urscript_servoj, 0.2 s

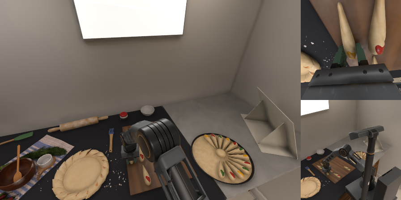R joints -27 47 91 0 42 23, 509 226 23, 0 0 -100, 6 -100 0, 28. Torso joints 590. Base. Camera 29 159 739, 84 -8 -54, -9 -100 0
servoj([-0.4661, 0.8261, 1.5933, -0.0027, 0.7282, 0.4035])
rq_move(179)
set_torso([0.590])
set_base([0.000, 0.000, 0.0000])

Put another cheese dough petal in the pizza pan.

servoj([-0.4656, 0.7876, 1.6065, -0.0028, 0.7538, 0.4032])
rq_move(184)
